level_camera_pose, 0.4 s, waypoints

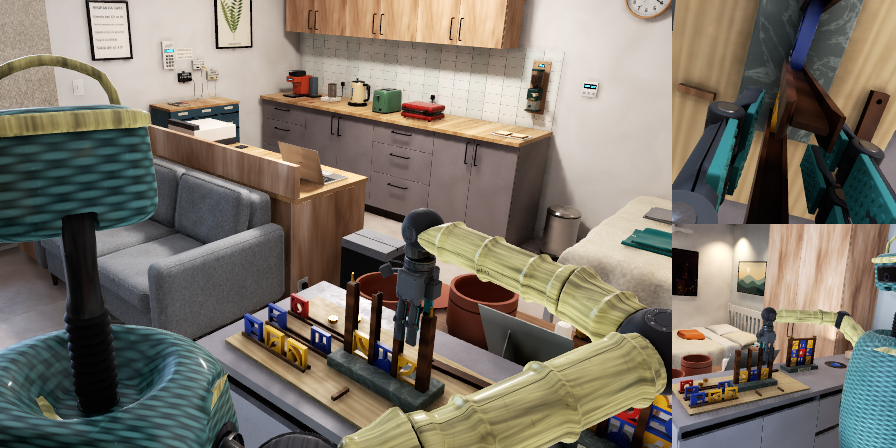R 187 647 1070, -1 100 0, 68 1 74, 40. Base. Camera 821, 1 36 93, 100 -4 0
R547662518499600500568501574040 B500500500

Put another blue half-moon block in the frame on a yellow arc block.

R546640518500600500568501573040
